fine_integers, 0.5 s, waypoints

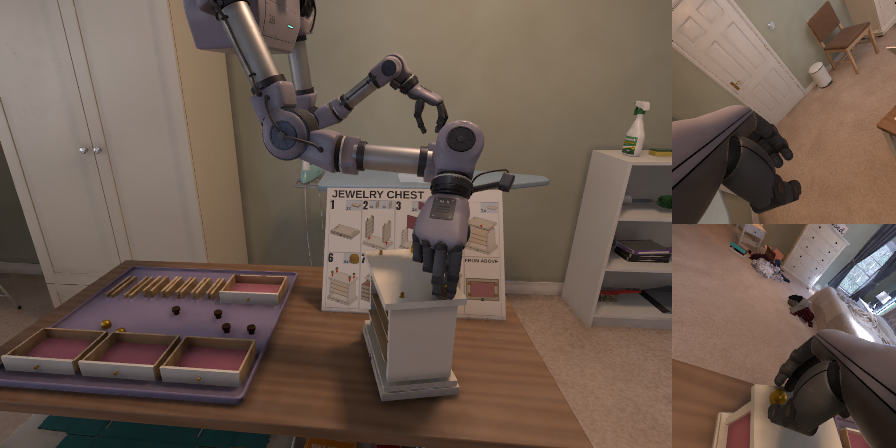R 479 -408 1031, 0 1 -100, -19 -98 0, 23, tips 14 28 125, 22 65 126, 5 66 125, -11 40 60, -27 38 54. L 447 300 1191, 10 6 -99, -99 8 -10, 25, tips 15 -27 124, 22 -67 125, 5 -66 125, -13 -67 122, -32 -68 110. Base. Camera 429 -957 1329, -21 91 -35, 97 22 -2
47881,-40806,103055,-31222,2971,66,2279,1431,2786,12453,2207,6512,12576,500,6619,12534,-1148,4048,5953,-2729,3831,5434,44710,29965,119113,-20549,22145,-371,2469,1537,-2693,12419,2224,-6683,12524,500,-6641,12516,-1252,-6663,12186,-3238,-6767,10968,0,0,0

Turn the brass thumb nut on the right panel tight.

47768,-40683,103043,-28480,-13227,-17,2537,1528,2690,12454,2265,6775,12579,500,6683,12532,-1144,3990,6534,-2730,3786,5842,44688,29921,119095,-20546,22138,-370,2483,1530,-2696,12419,2240,-6710,12582,500,-6625,12492,-1278,-6656,12189,-3236,-6782,10970,2,-3,-1
